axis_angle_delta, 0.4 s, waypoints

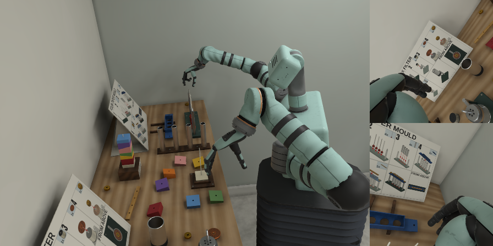R 608 -467 1108, 6 26 -96, 97 -23 0, 26, tips 13 13 105, 13 67 106, 5 36 68. L 247 419 1223, -9 20 -98, -93 -37 1, 81, tips 13 10 103, 18 -89 104, 3 -90 105. Base. Camera 120 1108 1748, 28 -83 -47, -96 -28 -9

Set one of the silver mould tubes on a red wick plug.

right position: 0.0 0.0 0.0; gripper: 8.1; thumb: 0.0 -2.3 -0.1; index: 0.7 2.2 -0.2; middle: 0.0 5.1 3.6
left position: 0.0 0.0 0.0; rotation: -0.85 -0.53 0.00 0.1
base: 0.0 0.0 0.0
